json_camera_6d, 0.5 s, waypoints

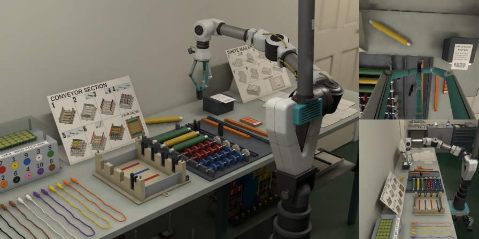R 105 -147 2519, -1 92 40, 97 -9 23, 6, tips 0 -11 199, 10 7 199, -4 2 197. Base. Camera 1033, 1 -92 -39
{"arm": {"position": [0.105, -0.147, 2.519], "rotation": [-0.249, -0.385, 0.889, 0.968, -0.092, 0.232], "gripper": 0.006, "thumb": [0.000, -0.011, 0.199], "index": [0.010, 0.007, 0.199], "middle": [-0.004, 0.002, 0.197]}, "base": [0.000, 0.000, 0.000]}

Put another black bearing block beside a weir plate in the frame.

{"arm": {"position": [0.104, -0.146, 2.520], "rotation": [-0.248, -0.387, 0.888, 0.969, -0.094, 0.230], "gripper": 0.000, "thumb": [0.000, -0.006, 0.198], "index": [0.006, 0.001, 0.197], "middle": [-0.005, 0.003, 0.198]}, "base": [-0.006, 0.076, 0.002]}
